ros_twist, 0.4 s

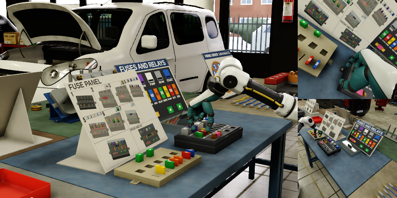R 524 -437 98, -5 4 -100, 87 -48 -6, 24, tips 15 19 124, 15 74 125, 6 43 74, -10 40 66, -21 39 60. Base. Camera 590 918 457, 8 -98 -19, -100 -8 1

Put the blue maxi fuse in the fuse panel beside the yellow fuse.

twist: {linear: {x: 0.071, y: 0.157, z: -0.068}, angular: {x: -0.07, y: -0.12, z: 0.02}}
gripper: {position: 0.025}
thumb: {thumb_x: 0.000, thumb_y: 0.000, thumb_z: 0.000}
index: {index_x: 0.000, index_y: 0.000, index_z: 0.000}
middle: {middle_x: 0.000, middle_y: 0.000, middle_z: 0.000}
ring: {ring_x: 0.000, ring_y: 0.000, ring_z: 0.000}
little: {little_x: 0.000, little_y: 0.000, little_z: 0.000}
cmd_vel: {linear: {x: 0.000, y: 0.000}, angular: {z: 0.000}}
